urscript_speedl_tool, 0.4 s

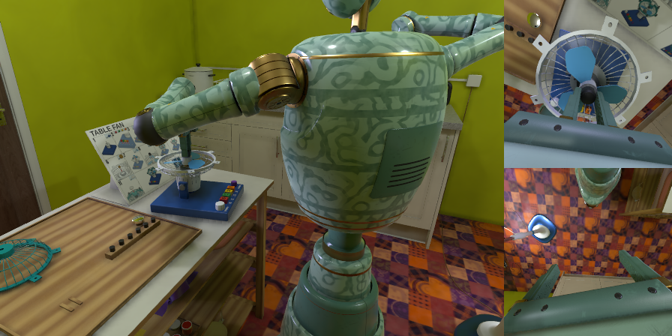R 529 172 1195, -1 100 0, -99 -1 13, 110. L -230 376 1054, 1 100 0, 15 0 99, 26. Base. Camera 573, 0 38 92, 100 0 0

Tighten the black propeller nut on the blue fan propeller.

speedl(in_tool([0.000, 0.000, 0.000, 0.00, 0.00, 0.00]), a=5) # right
rq_move(0) # right
speedl(in_tool([0.000, 0.000, -0.001, -0.01, 0.01, 1.91]), a=5) # left
rq_move(255) # left
set_base([0.000, 0.000, 0.000])
